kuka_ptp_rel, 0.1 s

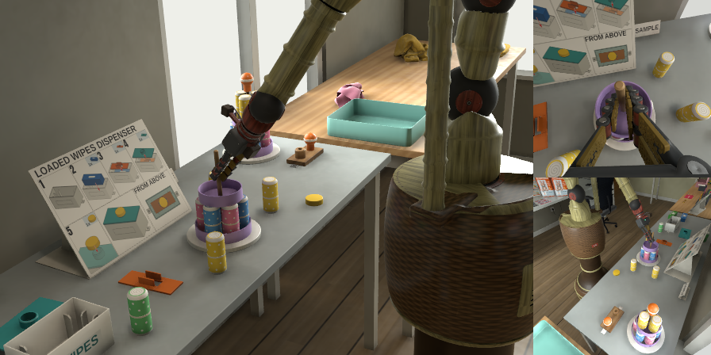R joints -37 -8 69 85 80 -19 123, 567 301 187, 64 9 -76, 15 -99 1, 11. Torso joints 281. Camera -828 1301 901, 71 -59 -39, -65 -75 -5

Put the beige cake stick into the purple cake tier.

PTP_REL {A1 -0.05, A2 -0.03, A3 0.10, A4 -0.14, A5 -0.10, A6 -0.13, A7 0.08}
GRIP(21.7)
